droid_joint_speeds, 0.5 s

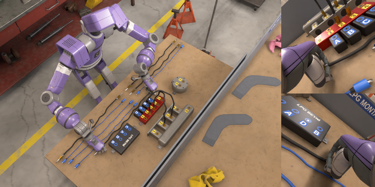R joints 30 63 -6 89 62 -52 1, 497 -465 5, 1 0 -100, 100 2 1, 0, tips 18 43 104, 19 55 108, 7 43 74, -10 40 66. L joints 68 34 -68 115 19 -86 70, 478 65 1, 0 0 -100, -100 -1 0, 0, tips 17 -36 105, 19 -56 107, 6 -43 66, -10 -42 58. Torso joints 444. Base. Camera 1137 -776 1639, -36 41 -84, 77 64 -3

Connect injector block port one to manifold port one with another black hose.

[-0.01, 0.01, 0.05, -0.04, 0.16, -0.01, -0.07, 1.00, 0.000, 0.001, -0.003, 0.001, -0.008, -0.004, 0.000, 0.000, -0.004, 0.000, 0.000, -0.004, -0.03, 0.05, 0.05, 0.04, 0.04, 0.08, 0.03, 1.00, 0.000, 0.000, 0.000, 0.000, 0.000, 0.000, 0.000, -0.002, -0.003, 0.000, -0.002, -0.001, 0.000, 0.000, 0.000, 0.000]
